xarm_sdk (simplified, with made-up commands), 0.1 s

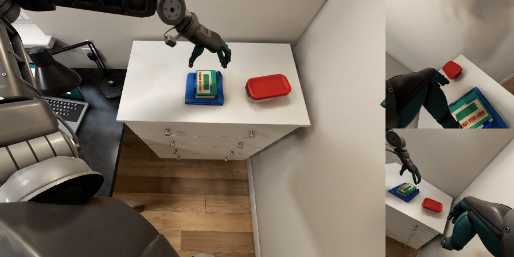R 537 -118 556, -1 0 -100, 76 65 -1, 44, tips 15 17 124, 21 76 125, 4 76 125, -13 77 121. L 525 307 355, 5 -3 -100, -71 70 -6, 96, tips 15 16 121, 21 -106 124, 4 -110 123, -13 -111 120. Base. Head 47 69. Camera 198 41 806, 25 26 -93, 73 -69 0
right.set_servo_cartesian([537.0, -117.8, 556.4, -179.3, -0.4, 130.3])
right.set_gripper_position(387)
right.move_thumb(14.6, 17.4, 124.0)
right.move_index(21.0, 76.4, 125.1)
right.move_middle(3.6, 76.0, 125.2)
right.move_ring(-12.7, 76.8, 121.3)
left.set_servo_cartesian([525.5, 306.8, 355.0, -176.7, 0.9, -134.4])
left.set_gripper_position(850)
left.move_thumb(14.6, 15.7, 121.1)
left.move_index(20.7, -105.5, 124.2)
left.move_middle(4.3, -110.3, 123.1)
left.move_ring(-12.8, -110.7, 119.6)
base.move(0.0, 0.0, 0.0)
head.move(46.7, 68.8)

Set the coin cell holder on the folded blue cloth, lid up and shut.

right.set_servo_cartesian([536.9, -117.9, 556.0, -179.3, -0.4, 130.3])
right.set_gripper_position(389)
right.move_thumb(14.7, 17.2, 124.0)
right.move_index(20.9, 75.6, 125.1)
right.move_middle(3.6, 75.6, 125.1)
right.move_ring(-12.6, 76.1, 121.3)
left.set_servo_cartesian([524.7, 306.0, 381.0, -176.8, 0.8, -134.5])
left.move_thumb(14.7, 16.4, 120.9)
left.move_index(20.9, -109.5, 122.2)
left.move_middle(4.4, -110.5, 123.1)
left.move_ring(-12.7, -110.7, 119.5)
base.move(-0.1, 0.1, 0.0)
